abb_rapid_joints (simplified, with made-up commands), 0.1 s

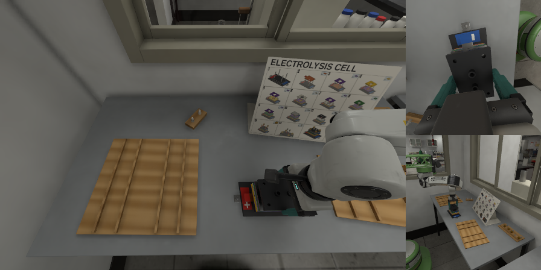R joints 64 102 -117 137 -101 63 -20, 581 -32 104, 0 0 -100, -100 -4 0, 83. Torso joints 472. Base. Camera 511 197 528, 52 2 -85, 3 -100 0
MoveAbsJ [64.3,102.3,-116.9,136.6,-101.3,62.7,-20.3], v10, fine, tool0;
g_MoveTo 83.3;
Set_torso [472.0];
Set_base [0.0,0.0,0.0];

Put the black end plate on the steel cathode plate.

MoveAbsJ [64.0,101.6,-117.7,136.2,-102.3,62.7,-20.0], v40, fine, tool0;
g_MoveTo 73.8;
